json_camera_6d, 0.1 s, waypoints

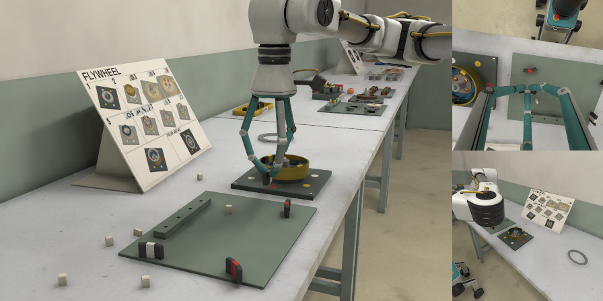R 87 38 893, 0 97 26, -72 18 -67, 7, tips 0 -10 199, 7 4 199, -10 6 199. Base. Camera 356, 0 -96 -26
{"arm": {"position": [0.087, 0.038, 0.893], "rotation": [0.690, 0.189, -0.699, -0.724, 0.181, -0.666], "gripper": 0.007, "thumb": [0.000, -0.010, 0.199], "index": [0.007, 0.004, 0.199], "middle": [-0.010, 0.006, 0.199]}, "base": [0.000, 0.000, 0.000]}

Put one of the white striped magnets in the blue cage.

{"arm": {"position": [0.119, 0.022, 0.953], "rotation": [0.735, 0.176, -0.655, -0.679, 0.194, -0.708], "gripper": 0.000, "thumb": [0.000, -0.009, 0.198], "index": [0.004, 0.005, 0.198], "middle": [-0.004, 0.002, 0.196]}, "base": [0.000, 0.001, 0.000]}
